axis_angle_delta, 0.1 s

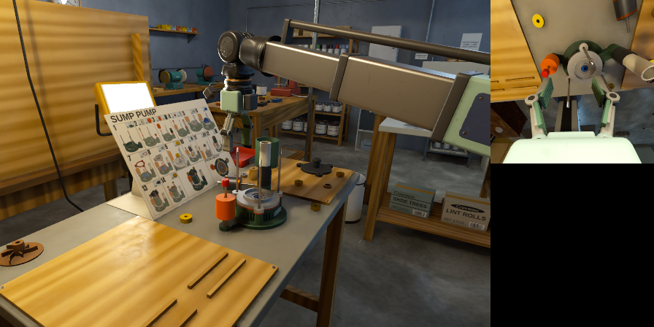R 785 -163 195, 0 0 -100, -7 -100 0, 68. Base. Camera 372 487 406, 49 -81 -32, -86 -52 2

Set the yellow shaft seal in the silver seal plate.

position: 4.7 4.1 1.0; rotation: 0.00 0.00 -1.00 5.0; gripper: 4.8
base: 0.0 0.0 0.0
